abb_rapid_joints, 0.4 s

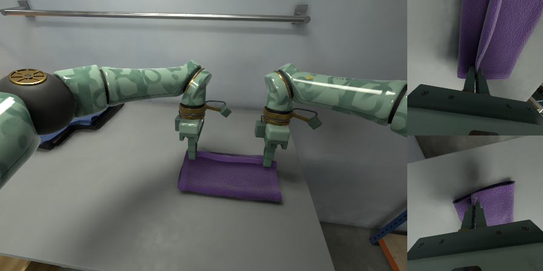R joints 111 15 -108 63 -101 105 102, 592 -111 857, -21 0 -98, -98 0 21, 4. L joints 110 13 -106 62 -103 106 103, 591 98 855, -20 0 -98, -98 0 20, 5. Torso joints 210. Base. Head 8 40. Camera 210 12 1252, 76 11 -64, 14 -99 0
T_ROB_R: MoveAbsJ [110.9,14.8,-108.2,63.1,-101.4,105.0,102.1], vmax, fine, tool0;
T_ROB_R: g_MoveTo 4.3;
T_ROB_L: MoveAbsJ [109.6,13.3,-106.4,62.3,-103.2,105.5,102.7], vmax, fine, tool0;
T_ROB_L: g_MoveTo 4.6;
Set_torso [209.6];
Set_base [0.0,0.0,0.0];
Set_head [8.1,40.0];

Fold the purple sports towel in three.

T_ROB_R: MoveAbsJ [111.0,15.0,-108.1,63.7,-101.4,104.9,102.4], vmax, fine, tool0;
T_ROB_R: g_MoveTo 40.3;
T_ROB_L: MoveAbsJ [109.8,12.8,-106.8,61.7,-103.1,106.3,102.2], vmax, fine, tool0;
T_ROB_L: g_MoveTo 39.6;
Set_base [0.1,0.0,0.0];
